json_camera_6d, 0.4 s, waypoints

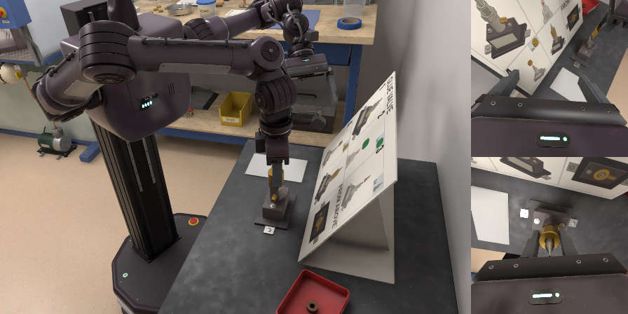R 95 43 866, 7 80 60, -3 60 -80, 35. L 202 -145 990, 18 97 -14, -98 17 -11, 110. Base. Camera 670, -7 -80 -60
{"right": {"position": [0.095, 0.043, 0.866], "rotation": [0.997, -0.042, -0.068, -0.029, 0.600, -0.800], "gripper": 0.035}, "left": {"position": [0.202, -0.145, 0.990], "rotation": [0.086, -0.162, -0.983, -0.979, 0.169, -0.113], "gripper": 0.110}, "base": [0.000, 0.000, 0.000]}

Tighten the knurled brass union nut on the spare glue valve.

{"right": {"position": [0.091, 0.042, 0.867], "rotation": [0.590, 0.452, -0.669, -0.804, 0.401, -0.439], "gripper": 0.025}, "left": {"position": [0.201, -0.145, 0.990], "rotation": [0.095, -0.160, -0.983, -0.976, 0.180, -0.124], "gripper": 0.110}, "base": [0.001, 0.000, 0.000]}
